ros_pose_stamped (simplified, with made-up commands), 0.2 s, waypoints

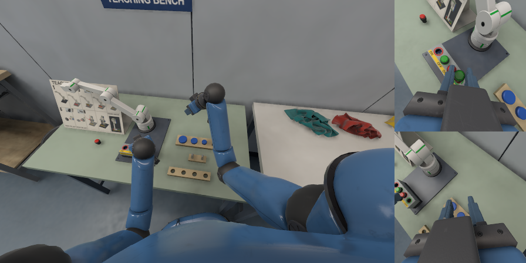R 607 -77 1018, 52 33 -79, 56 -83 2, 36. L 522 194 922, 63 32 -71, 44 -90 0, 27. Base. Camera 103 -14 1507, 59 -11 -80, -19 -98 0
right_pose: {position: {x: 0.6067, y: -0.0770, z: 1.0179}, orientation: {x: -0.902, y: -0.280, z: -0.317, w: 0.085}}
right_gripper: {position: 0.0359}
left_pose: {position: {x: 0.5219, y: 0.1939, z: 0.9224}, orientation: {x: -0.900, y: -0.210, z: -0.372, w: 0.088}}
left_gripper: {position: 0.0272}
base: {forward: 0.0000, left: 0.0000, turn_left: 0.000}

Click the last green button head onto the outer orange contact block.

right_pose: {position: {x: 0.6069, y: -0.0767, z: 1.0178}, orientation: {x: -0.902, y: -0.280, z: -0.317, w: 0.085}}
left_pose: {position: {x: 0.5207, y: 0.1871, z: 0.9201}, orientation: {x: -0.901, y: -0.205, z: -0.373, w: 0.086}}
left_gripper: {position: 0.0000}
base: {forward: 0.0000, left: 0.0001, turn_left: 0.000}
